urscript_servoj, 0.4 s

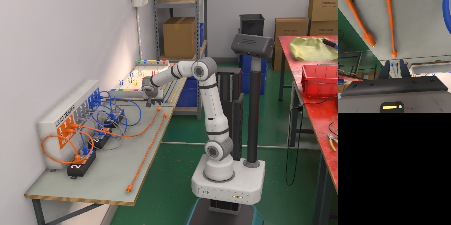R joints 108 6 111 -46 53 -90, -213 -424 66, -64 -9 -76, 14 -99 0, 27. Torso joints 228. Base. Camera 1663 315 897, -86 -31 -41, -31 95 -5
servoj([1.8842, 0.1034, 1.9416, -0.8091, 0.9298, -1.5774])
rq_move(192)
set_torso([0.228])
set_base([0.000, 0.000, 0.0000])

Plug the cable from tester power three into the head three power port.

servoj([1.9451, 0.1753, 1.9890, -0.8881, 0.7933, -1.5270])
set_base([0.000, 0.000, -0.0003])
